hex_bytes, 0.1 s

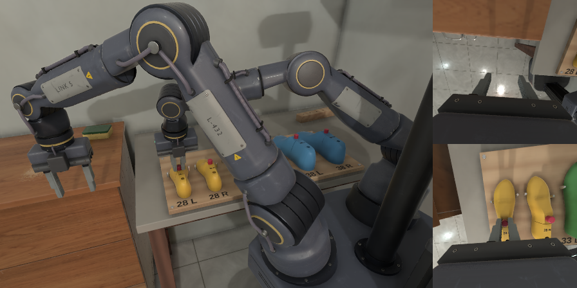R -126 416 616, -6 98 21, 96 0 28, 13. L -347 370 465, 1 100 0, 96 0 28, 60. Base. Camera 499, -2 49 87, 100 3 0

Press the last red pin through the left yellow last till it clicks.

8028007F2800800800C6080080080080080080074E800800800
